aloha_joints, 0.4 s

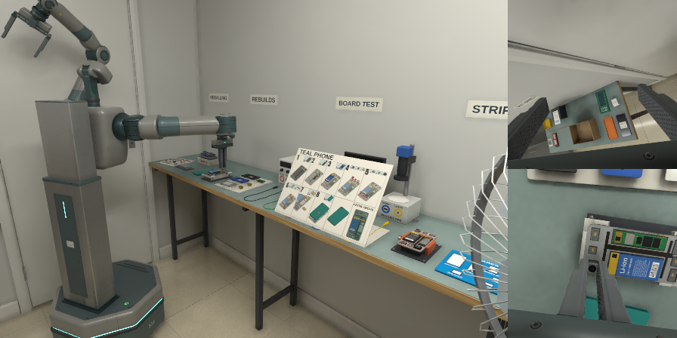R joints 100 74 -104 110 -89 84 -27, 515 -474 879, 0 0 -100, -89 45 0, 13. L joints 145 -8 -1 92 -147 -105 -118, -22 335 1539, -19 64 -75, 64 -49 -59, 128. Torso joints 640. Base. Camera -1104 -1292 1345, 90 34 -26, 36 -93 0
[2.528, -0.137, -0.014, 1.606, -2.562, -1.828, -2.061, 1.00, 1.742, 1.285, -1.824, 1.913, -1.556, 1.468, -0.477, 0.10, 0.640, 0.000, 0.000, 0.000]

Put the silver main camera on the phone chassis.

[2.528, -0.137, -0.014, 1.606, -2.562, -1.828, -2.062, 1.00, 1.739, 1.281, -1.824, 1.912, -1.557, 1.466, -0.475, 0.08, 0.640, 0.000, 0.000, 0.000]
